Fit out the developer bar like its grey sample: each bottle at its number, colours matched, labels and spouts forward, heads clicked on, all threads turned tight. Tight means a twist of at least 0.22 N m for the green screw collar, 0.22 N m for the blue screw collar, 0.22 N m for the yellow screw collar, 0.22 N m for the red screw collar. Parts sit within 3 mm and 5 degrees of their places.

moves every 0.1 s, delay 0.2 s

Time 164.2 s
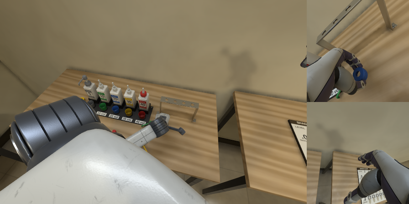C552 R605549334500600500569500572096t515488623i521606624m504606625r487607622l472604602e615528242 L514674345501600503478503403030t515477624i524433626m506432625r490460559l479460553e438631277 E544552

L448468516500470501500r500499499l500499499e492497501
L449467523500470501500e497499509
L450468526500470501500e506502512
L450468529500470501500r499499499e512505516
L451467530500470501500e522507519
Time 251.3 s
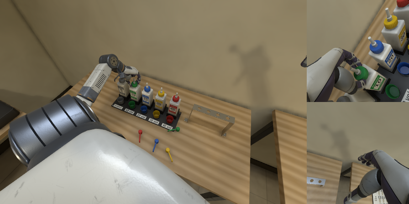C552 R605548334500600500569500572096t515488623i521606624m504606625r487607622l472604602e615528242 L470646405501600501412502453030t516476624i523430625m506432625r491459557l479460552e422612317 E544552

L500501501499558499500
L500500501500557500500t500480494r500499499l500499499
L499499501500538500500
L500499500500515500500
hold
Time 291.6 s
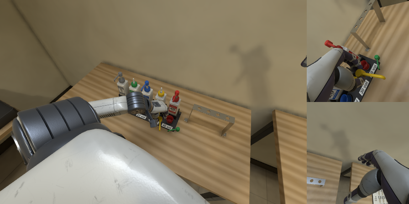C552 R605548334500600500569500572096t515488623i521606624m504606625r487607622l472604602e615528242 L509647346503600502414504450016t515469624i523437625m506438625r490458557l478459552e405601313 E544552

L502467551499513500500e507461535
L504472550500512500500e513481525
L506476549500512499500e520499520
L507484541500510499500
L506492532500508499500
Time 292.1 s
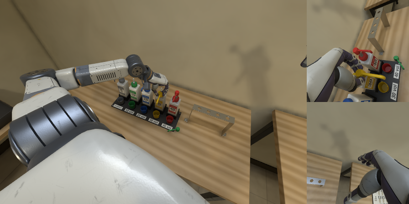C552 R605548334500600500569500572096t515488623i521606624m504606625r487607622l472604602e615528242 L509630373503600502404504472016t515469624i523437625m506438625r490458556l478459551e408579334 E544552

L504503518500505500500
L502509509
L500508503500501500500
hold
hold
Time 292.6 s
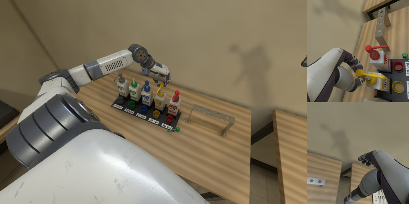C552 R605548334500600500569500572096t515488623i521606624m504606625r487607622l472604602e615528242 L512629385504600501402504482016t515469624i523437625m506438625r490458556l478459551e417584339 E544552

hold
L500503500499498500500
L500506500497497500500
L500508500
L500507501
L500505500
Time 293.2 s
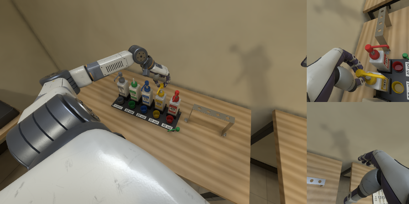C552 R605548334500600500569500572096t515488623i521606624m504606625r487607622l472604602e615528242 L512630386504600499402504480016t515469624i523437625m506438625r490458556l478459551e417585339 E544552

hold
hold
hold
Lt502483495i499509497m499508498r500499500
L500503500t503472489i498515495m499513495l500500501
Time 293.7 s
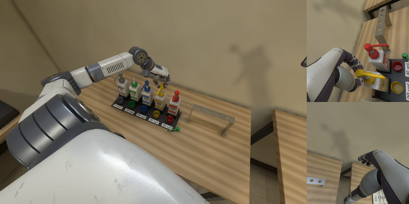C552 R605548334500600500569500572096t515488623i521606624m504606625r487607622l472604602e615528242 L512632386505600498402504480016t515469624i523438625m506438625r490458556l478459551e418586339 E544552

L500508500t504467485i498517493m499515493
L500513500t504466485i497518493m500515493
L499516500l501500500
L499519500
Lm499516493
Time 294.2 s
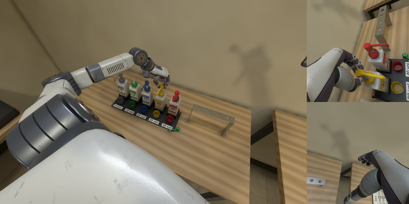C552 R605548334500600500569500572096t515488623i521606624m504606625r487607622l472604602e615528242 L512633386505600499402505480014t515468624i525439625m506439625r490457556l478459552e418587339 E544552

L500518500
hold
hold
L499507500
L499502500t503474490i498513496m499512495
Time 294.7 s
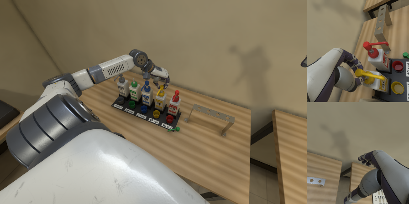C552 R605548334500600500569500572096t515488623i521606624m504606625r487607622l472604602e615528243 L512634387506600499402505480014t515468624i524439625m506439625r490457556l478459551e418588339 E544552

L500502501t501491498i499505499m500504499
L500502500t500501500i500499500m500499500
Lt500503500i500497500m501497500
Lt500504500i500495500m500495500
Lt500508500i499491500m500491500r500502503l500501502
